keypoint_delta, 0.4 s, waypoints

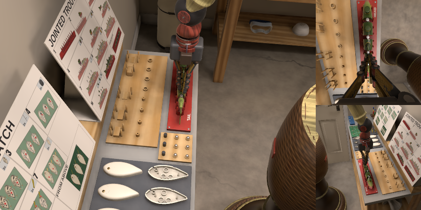R 97 761 744, 1 100 0, 100 -1 -8, 2. Base. Camera 852, 2 76 65, 100 -2 0

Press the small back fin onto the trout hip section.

R502496500504500500496500500 B501500500
